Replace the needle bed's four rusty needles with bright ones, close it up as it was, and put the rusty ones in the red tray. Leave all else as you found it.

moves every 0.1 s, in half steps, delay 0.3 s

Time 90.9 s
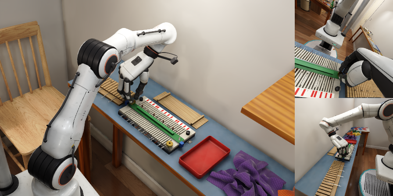C539 R498714521500600499412500452008t521552676i534581678m509582678r486557594l470556584e468630458

R501518498500494500500
R499514497500460500500
R501510498500424500500
R501508498500404500500
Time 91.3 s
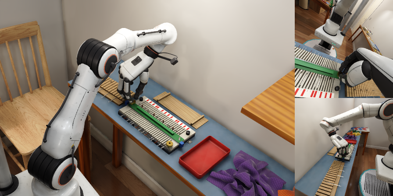C539 R498715521500600500413500452008t521552676i534581678m509582678r486557594l470556584e469630458

R502508496499390497500m500504503
R500508496499386497500t500499501m500506504
R502506496497382497500
R502506496497382497500m501508505
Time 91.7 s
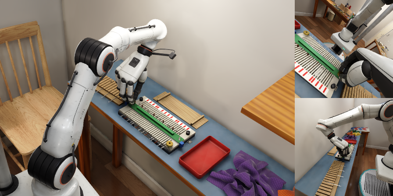C539 R498716521499600501454501411006t521552676i534582678m509578675r486557594l470556584e462630462

R502506496499382497500m501509505
R502506496499382497500t501499500m501510506
R502506496501384498500m501511506
R502506496501390498500m501512506
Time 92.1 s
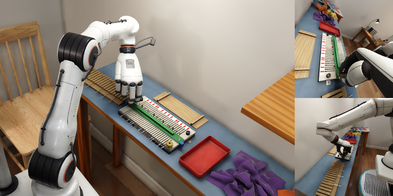C539 R497716521499600500528501404006t521552677i534581678m508577675r486557594l470556584e453624456

R502508496501394498500m501513507
R499508497501396498500m501514507
R500508496503400499500m501515507
R500510496503402499500m501516507
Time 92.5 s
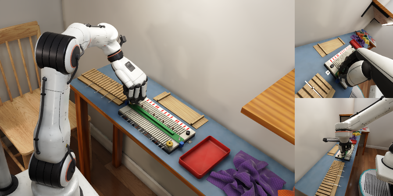C539 R498716521499600499595501469006t521551677i534581678m509577676r486557594l470556584e443613430

R500502496503432499500m502516507
R502490496503472499500t500501500m502517508
R503490499502520501500
R502494501502562501500m500503501
